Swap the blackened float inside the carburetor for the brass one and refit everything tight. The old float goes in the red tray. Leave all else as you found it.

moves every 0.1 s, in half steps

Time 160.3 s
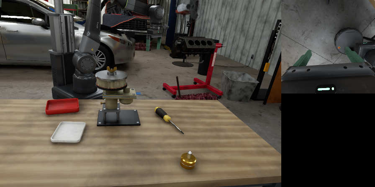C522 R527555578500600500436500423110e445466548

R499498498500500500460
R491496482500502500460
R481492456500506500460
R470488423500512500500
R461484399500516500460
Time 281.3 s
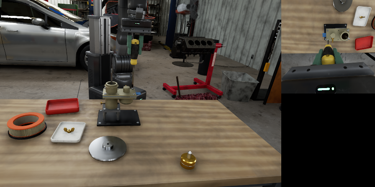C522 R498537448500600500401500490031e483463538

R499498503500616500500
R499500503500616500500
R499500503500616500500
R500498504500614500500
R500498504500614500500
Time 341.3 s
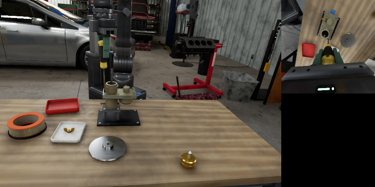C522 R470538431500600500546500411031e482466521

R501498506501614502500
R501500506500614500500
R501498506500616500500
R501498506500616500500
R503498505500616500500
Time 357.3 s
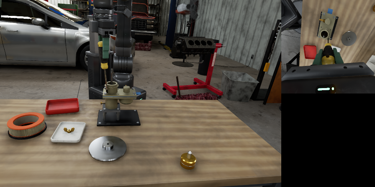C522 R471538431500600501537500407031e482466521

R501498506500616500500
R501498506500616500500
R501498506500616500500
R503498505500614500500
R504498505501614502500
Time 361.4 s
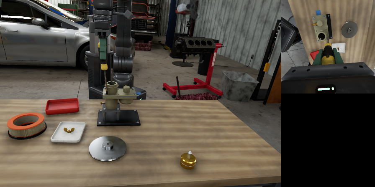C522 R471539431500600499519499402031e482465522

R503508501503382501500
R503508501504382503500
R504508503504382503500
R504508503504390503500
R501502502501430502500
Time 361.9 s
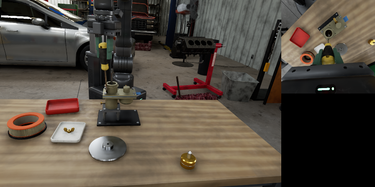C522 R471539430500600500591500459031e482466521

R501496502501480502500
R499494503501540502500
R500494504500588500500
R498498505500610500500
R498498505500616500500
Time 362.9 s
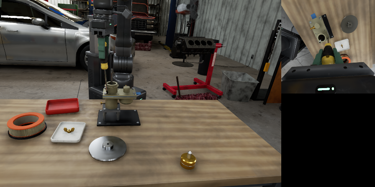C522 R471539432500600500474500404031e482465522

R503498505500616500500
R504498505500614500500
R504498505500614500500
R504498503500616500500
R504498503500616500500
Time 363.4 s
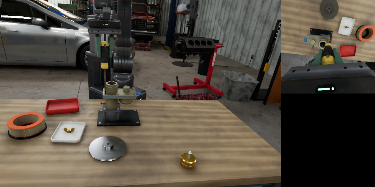C522 R471539432500600500403500477031e482465523

R505498502500614500500
R505498502500614500500
R504500500500616500500
R504500500500616500500
R504498498500616500500
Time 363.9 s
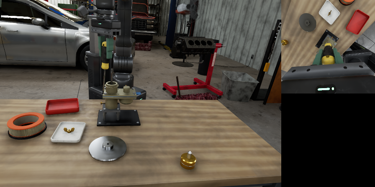C522 R472539432500600500426500567031e482465523

R502498499500616500500
R501498497498614501500
R501500497498606501500
R500506500500568500500
R501510502500526500500
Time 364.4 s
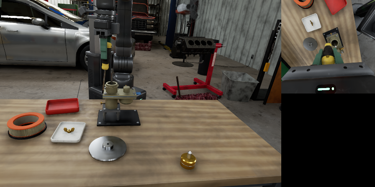C522 R472539431500600500519500598031e482465522

R502508504
hold
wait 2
R501510502
R501510502500492500500
R500510504502452499500
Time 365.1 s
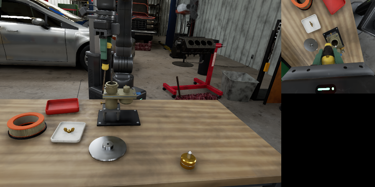C522 R473539431499600499520501598031e482465522

R500510504502408499500
R500510504500386500500
R499510503499382498500
R498510501497382499500
R498510501497382499500
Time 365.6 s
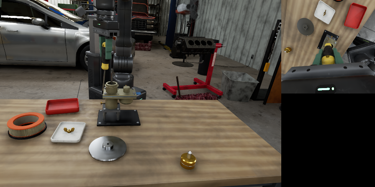C522 R472540432499600500431499573031e482465523

R501508502499382498500
R502500504501382497500
R501500502500382496500
R503500501501382493500
R504500500501382493500
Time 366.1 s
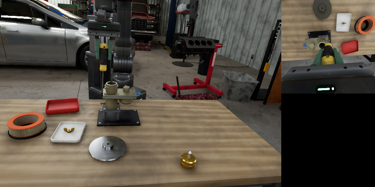C522 R470541432497600500403497475032e482465523

R506500499501382493500
R507500501503380492500
R505500502506380493500
R505500502506382493500
R504502498503384496500
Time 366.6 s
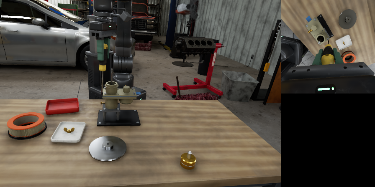C522 R470540431499600500476500403032e482465522

R504502500501384497500
R504500498501384497500
R504498498499384498500
R504498498499384498500
R504498500500384500500
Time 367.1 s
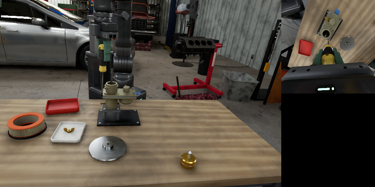C522 R471541430500600501574501433032e482466521

R505498502500392500500
R505492502499432498500
R503484501499484498500
R499488503499544498500
R497496504500590500500
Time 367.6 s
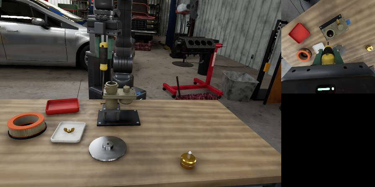C522 R471539430499600500596501473031e482466521

R498498505500612500500
R498498505500616500500
R498498505500614500500
R500498504500614500500
R501498506500614500500
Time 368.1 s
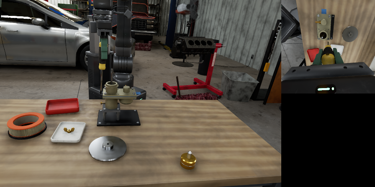C522 R471539431500600501527500404031e482466522

R501498506500616500500
R503498505500616500500
R503498505500616500500
R503498505500614500500
R504498505500614500500
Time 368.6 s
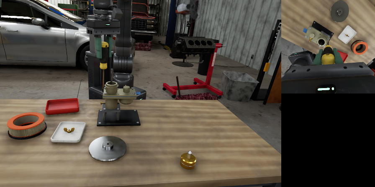C522 R471539432501600500421501439031e482465523

R506500504500616500500
R505500502500616500500
R508498503501614497500
R508498503500614496500
R510498502500616496500
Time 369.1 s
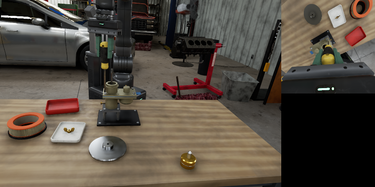C522 R471539432499600499408499539032e482465523

R507500501500616496500
R504500500501616497500
R506500499500616496500
R505500497498616496500
R505500497496606497500
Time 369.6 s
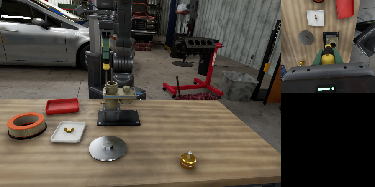C522 R472539432498600501491499600031e482465522

R503506496496568497500
R503512496
R502512499
R502514499
hold
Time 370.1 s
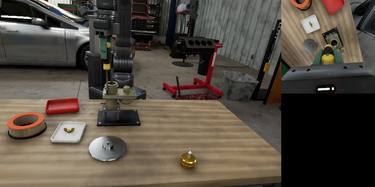C522 R472539432499600500521500598031e482465522

hold
R502514499497452499500
R501514502499404498500
R502514504499384498500
R500514504500382500500
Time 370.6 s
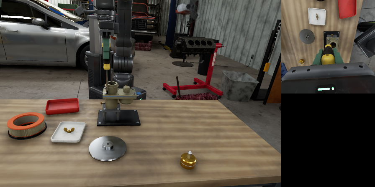C522 R472539432500600499478501598031e482465523

R498514505503382501500
R498514505503382501500
R496512506504382503500
R496512506504382503500
R494512505504382503500
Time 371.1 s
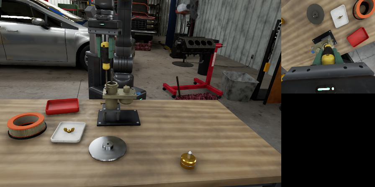C522 R472539432502600498404502527031e482465524

R494512505504382505500
R493512503503382505500
R494512501501382506500
R496512500500382504500
R495512498500382504500
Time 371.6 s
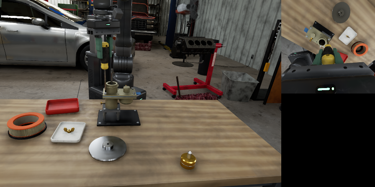C522 R471539432502600500430502429031e482465522

R496512497500382504500
R496512495499382503500
R497512495499382503500
R500512496498382501500
R500512496496382502500
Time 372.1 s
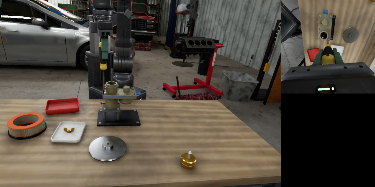C522 R471539431501600502539501408031e482466521

R503512496498384501500
R503514496498384501500
R505512497497390499500
R504506498499428498500
R502500499499480498500
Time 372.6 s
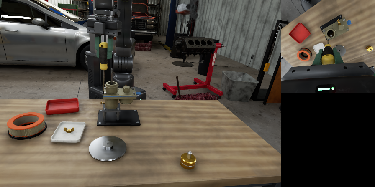C522 R471539431499600501597501476031e482466521

R501498502499542498500
R499498503499588498500
R498498505500610500500
R498500505500614500500
R501500506500614500500
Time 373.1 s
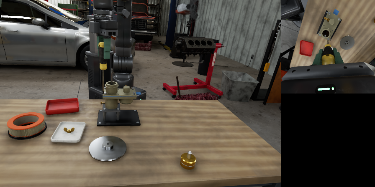C522 R471539431500600500555500417031e482466521

R501498506500616500500
R501498506502616499500
R501498506502614499500
R503498505500614500500
R503498505500616500500
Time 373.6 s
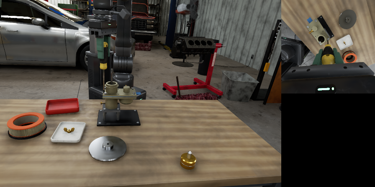C522 R471539432501600501454501411031e482465522

R504498505500616500500
R504498503500614500500
R504498503500614500500
R505500502500616500500
R505500502500616500500
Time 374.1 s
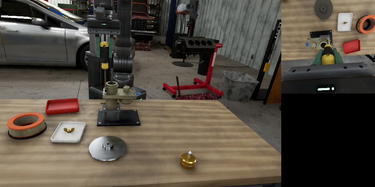C522 R471539432501600500400501498031e482465523

R505498502498616501500
R506498499497614499500
R505498497497614499500
R505498497496616497500
R505498496496616497500
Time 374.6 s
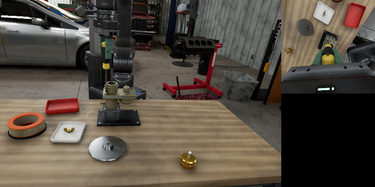C522 R472539432499600501450499587031e482465522

R505498496495616498500
R504500494495608498500
R503506496496568500500
R501512497496524500500
hold
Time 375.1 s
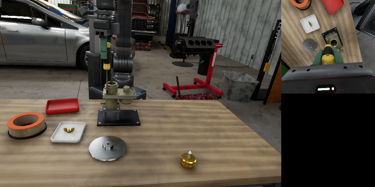C522 R473539432500600501521499598031e482465522

R499514498
hold
hold
R500498496
R500484496
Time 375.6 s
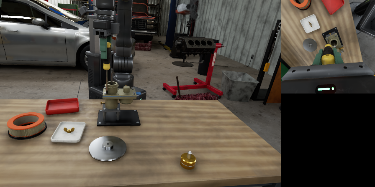C522 R473539432500600501521499598031e482466522

R493482499
R487488506498500501500
R492496506
hold
hold
hold
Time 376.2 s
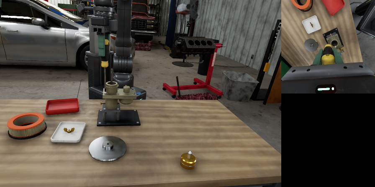C522 R471537431500600500521500598031e482465523

R501500502
R503502501501500502500
R503508501
R501512502500492500500
R500510500500454500500
R500504500500410500500
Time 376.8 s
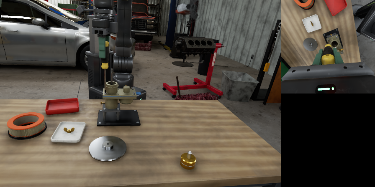C522 R471538431500600500508500600031e482465522

R502504499500388500500
R502504499500384500500
R502504499500384500500
R502504499500384500500
R503504501501384502500
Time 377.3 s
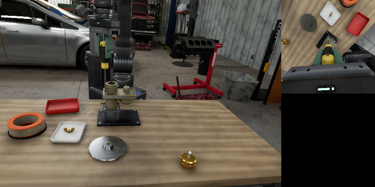C522 R471538431501600499417501556031e482465522

R504504500501384502500
R503504501500382500500
R503504501500382500500
R504504503500384500500
R504504503501384502500
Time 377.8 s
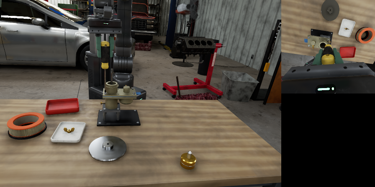C522 R472538431501600500411501454031e482465522

R504504503500384500500
R502504504500384500500
R502504504500384500500
R502504504500382500500
R500504504500382500500
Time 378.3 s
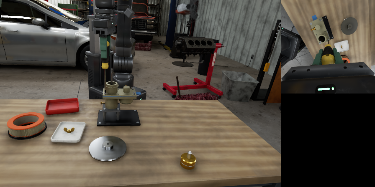C522 R472538431501600501498501400031e482466522

R500504504500384500500
R500504504500384500500
R500504504500384500500
R497504504500384500500
R497502504500392500500
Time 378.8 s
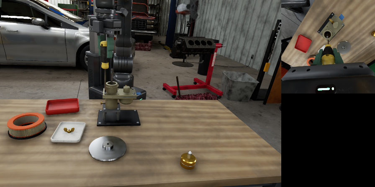C522 R472538432500600501586500450031e482465522

R499496503500430500500
R501490502500480500500
R501490502500542500500
R503494501500590500500
R503498501500612500500
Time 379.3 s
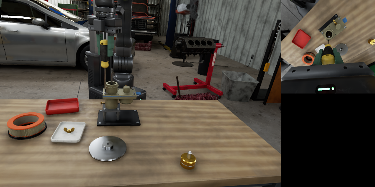C522 R472537432500600501585500447031e482465522

R504498500500614500500
R502498499500614500500
R502498499501614502500
R500500500501616502500
R502500499500616500500
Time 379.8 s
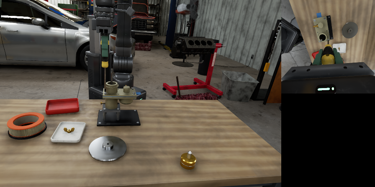C522 R472537431500600501495501400031e482465522

R500498500498616501500
R500498500500614500500
R500498500500614500500
R498498501500616500500
R498498501500616500500
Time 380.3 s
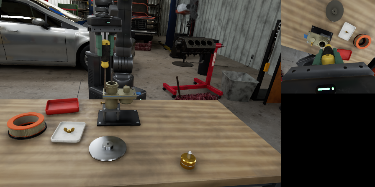C522 R472537430501600500410500457031e482465522

R498498501500614500500
R499500503500614500500
R497500504500616500500
R497498504500616500500
R499498503500614500500
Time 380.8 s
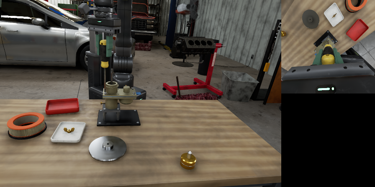C522 R471537430500600500419500559031e482465522

R500498504500614500500
R501498506500616500500
R501498506500616500500
R500500504500608500500
R502506504500568500500
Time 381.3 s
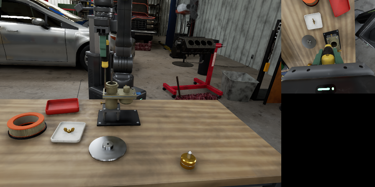C522 R471537431500600500501500600031e482465522

R501510502
R501508502
R501504502500500500500
hold
hold
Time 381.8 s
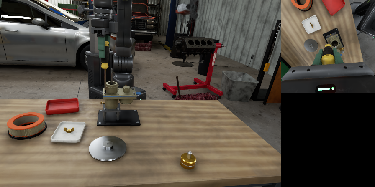C522 R471538431500600500521500598031e482465522

R501504502500452500500
R502504499500404500500
R502504499500386500500
R502504499501384502500
R502504499500382500500
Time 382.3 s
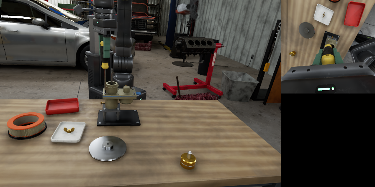C522 R471538431500600499439501580031e482465522

R502504499500382500500
R503504501500382500500
R504504500501382502500
R504504500501382502500
R503504501500384500500
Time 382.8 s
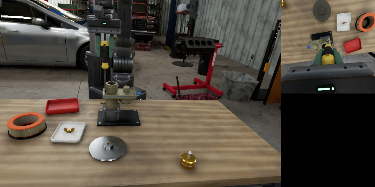C522 R472538430500600500401500485031e482466522

R502504504500384500500
R502504504500382500500
R504504503500382500500
R502504504500382500500
R502504504500382500500
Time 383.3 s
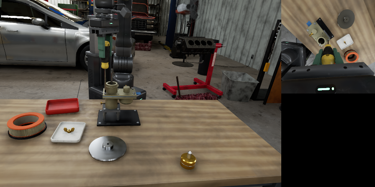C522 R472538431501600500466501406031e482465522

R502504504500382500500
R502504504500382500500
R500504504500384500500
R500504504500384500500
R500504504500382500500
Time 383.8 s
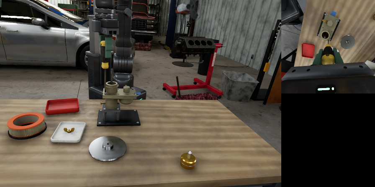C522 R472538431500600501558500418031e482465522

R497504504500382500500
R497504504500390500500
R499504503500430500500
hold
R501504502500494500500
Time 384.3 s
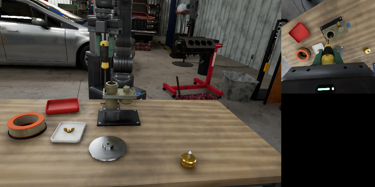C522 R472538432500600501598500478031e482465522

hold
hold
R501476502
R501444502500502500500
R503406505500516500500
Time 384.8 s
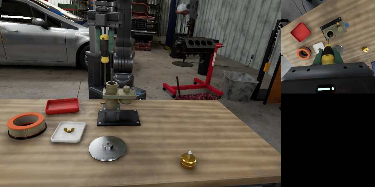C522 R472530432500600501597500476031e482465523

R503388512500530500500
R512400534499540503500
R522426560495544504500
R534460590491542509500
R539490610488540512500
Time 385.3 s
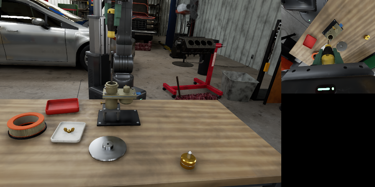C522 R476511444496600497584502446031e482463537

R541518615487540510500
R540538609486540509500
R536564596490542507500
R531588576492546506500
R522608543497546504500
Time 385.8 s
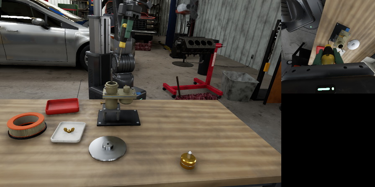C522 R487527472484598490553500415031e471466565

R514620516500544500500
R508628498500544500500
R506626493500542500500
R505622491499540498500
R504612489499536498500
